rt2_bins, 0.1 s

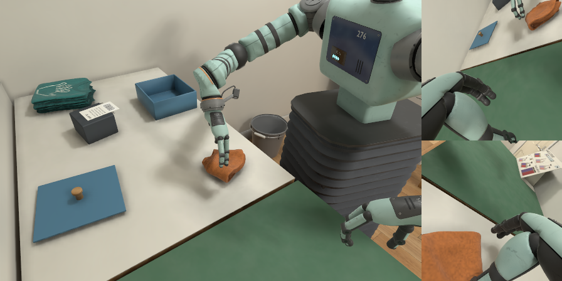R 482 71 879, 1 0 -100, 5 100 1, 81, tips 13 -11 103, 18 88 105, 3 90 105. L 329 431 953, 0 0 -100, -91 42 0, 53, tips 12 -6 105, 18 -72 105, 3 -72 105. Base. Camera 637 601 1335, -19 -77 -60, -97 24 0

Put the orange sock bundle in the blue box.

0 127 127 129 128 128 142 0 128 128 128 128 128 128 128 128 128 128 128 128 128 128 128 88 128 128 128 128 128 128 128 128 128 128 128 128
